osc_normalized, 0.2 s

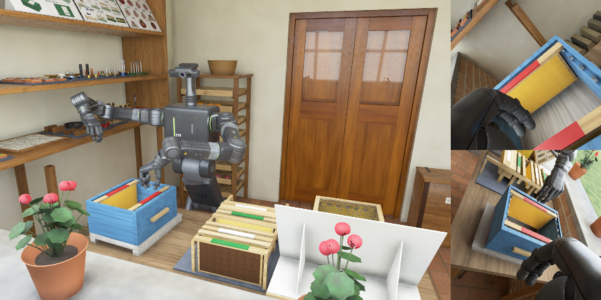R 359 -363 371, 0 0 -100, 34 94 0, 28, tips 15 25 124, 23 67 126, 7 68 125, -10 40 66, -21 39 59. L 520 80 245, 4 -5 -100, 1 100 -5, 27, tips 15 -26 124, 24 -68 126, 6 -68 125, -10 -40 66, -21 -39 59. Base. Camera 1606 874 785, -89 -37 -27, -38 92 1

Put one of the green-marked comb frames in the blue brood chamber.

[0.000, 0.000, 0.000, 0.000, 0.000, 0.000, 0.43, 0.000, 0.000, 0.000, 0.000, 0.000, 0.000, 0.000, 0.000, 0.000, 0.000, 0.000, 0.000, 0.000, 0.000, 0.000, 0.034, 0.085, 0.001, 0.002, 0.001, 0.084, 0.44, 0.000, 0.000, 0.000, 0.000, 0.000, 0.000, 0.000, 0.000, 0.000, 0.000, 0.000, 0.000, 0.000, 0.000, 0.000, 0.000, 0.000, 0.000]
